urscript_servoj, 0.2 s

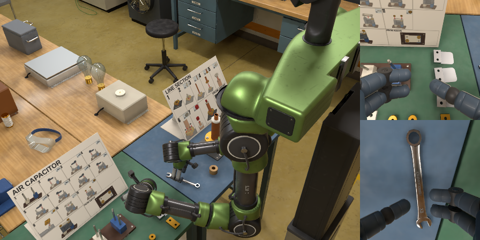R joints -40 21 58 -36 -98 -63, 484 32 914, 0 0 -100, -23 97 0, 24, tips 0 -21 129, 12 20 131, -12 20 131. L joints 35 -11 117 55 -102 49, 470 318 1086, 65 -5 -76, -9 -100 -1, 23, tips 0 21 129, 12 -20 131, -12 -20 130. Torso joints 830. Base. Camera -252 811 2200, 51 -55 -66, -75 -66 -4
servoj([-0.6953, 0.3716, 1.0183, -0.6249, -1.7108, -1.0946]) # right
rq_move(207) # right
set_thumb([0.000, -0.021, 0.129]) # right
set_index([0.012, 0.020, 0.131]) # right
set_middle([-0.012, 0.020, 0.131]) # right
servoj([0.6168, -0.1860, 2.0463, 0.9683, -1.7749, 0.8487]) # left
rq_move(208) # left
set_thumb([0.000, 0.021, 0.129]) # left
set_index([0.012, -0.020, 0.131]) # left
set_middle([-0.012, -0.020, 0.130]) # left
set_torso([0.830])
set_base([0.000, 0.000, 0.0000])

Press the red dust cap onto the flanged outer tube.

servoj([-0.6961, 0.3689, 1.0204, -0.6245, -1.7110, -1.0939]) # right
rq_move(189) # right
set_thumb([0.000, -0.028, 0.136]) # right
set_index([0.012, 0.026, 0.137]) # right
set_middle([-0.012, 0.026, 0.137]) # right
set_thumb([0.000, 0.020, 0.129]) # left
set_index([0.012, -0.019, 0.131]) # left
set_middle([-0.012, -0.020, 0.131]) # left
set_base([0.000, 0.000, -0.0001])
